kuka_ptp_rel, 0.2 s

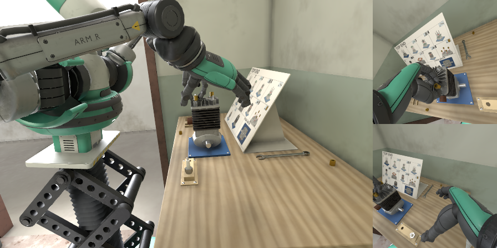R joints 88 92 -65 128 108 -53 39, 420 -206 250, -8 57 -82, 99 15 0, 96, tips 15 -17 120, 21 111 121, 4 111 122, -13 112 119, -28 109 99. L joints 148 30 -116 130 92 -81 116, 388 66 212, 0 0 -100, -92 -39 0, 19, tips 15 -30 124, 24 -64 125, 6 -64 125, -10 -40 66, -22 -39 60. Torso joints 248. Base. Camera 374 -680 347, -4 95 -30, 100 1 -9

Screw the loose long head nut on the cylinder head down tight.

R: PTP_REL {A1 -0.11, A2 -0.04, A3 -0.11, A4 0.00, A5 -0.11, A6 0.12, A7 -0.01}
L: PTP_REL {A1 -1.14, A2 -8.62, A3 -0.87, A4 -8.82, A5 10.79, A6 -8.63, A7 17.54}
L: GRIP(11.6)
L: SET_thumb({thumb_x -0.2, thumb_y -3.5, thumb_z -0.1})
L: SET_index({index_x 0.0, index_y 3.2, index_z 0.0})
L: SET_middle({middle_x 0.0, middle_y 5.0, middle_z 0.0})
SET_torso({t1 0.8})
